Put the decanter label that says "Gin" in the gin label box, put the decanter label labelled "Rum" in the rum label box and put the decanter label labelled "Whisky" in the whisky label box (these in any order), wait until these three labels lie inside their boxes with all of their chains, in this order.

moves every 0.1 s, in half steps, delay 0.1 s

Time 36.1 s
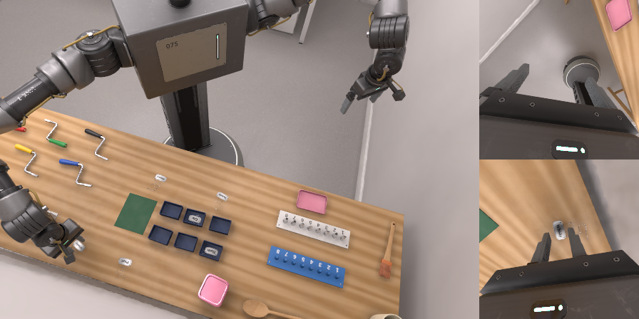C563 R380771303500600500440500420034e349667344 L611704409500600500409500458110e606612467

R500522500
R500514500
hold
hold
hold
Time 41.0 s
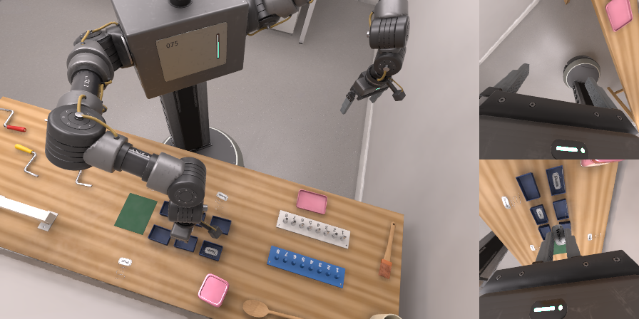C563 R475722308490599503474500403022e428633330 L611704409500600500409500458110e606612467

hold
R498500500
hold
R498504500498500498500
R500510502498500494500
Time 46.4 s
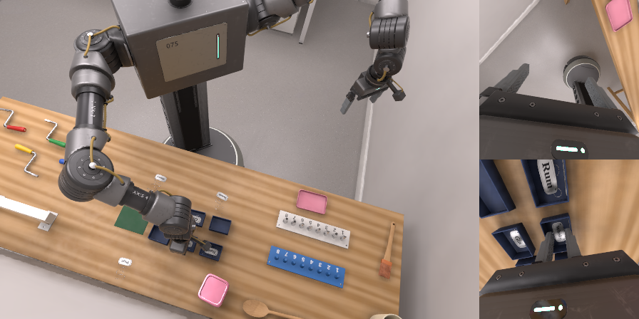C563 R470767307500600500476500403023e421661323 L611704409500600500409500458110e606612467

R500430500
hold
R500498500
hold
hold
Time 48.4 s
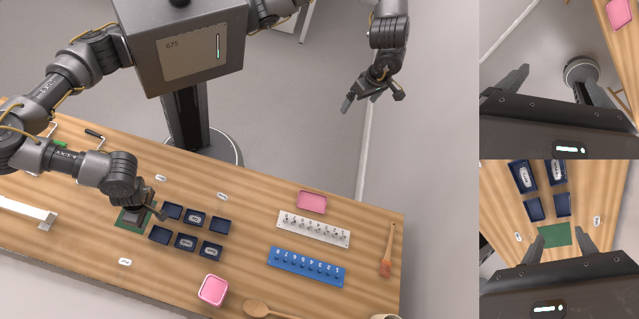C563 R443735319500600500476500403060e388640328 L611704409500600500409500458110e606612467

hold
hold
hold
hold
hold
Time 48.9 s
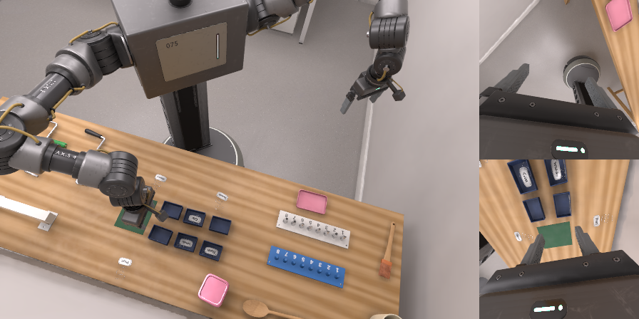C563 R443735319500600500476500403060e388640328 L611704409500600500409500458110e606612467

hold
hold
hold
hold
hold
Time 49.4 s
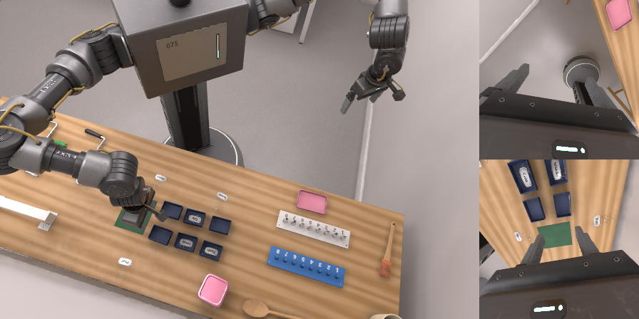C563 R443735319500600500476500403060e388640328 L611704409500600500409500458110e606612467

done
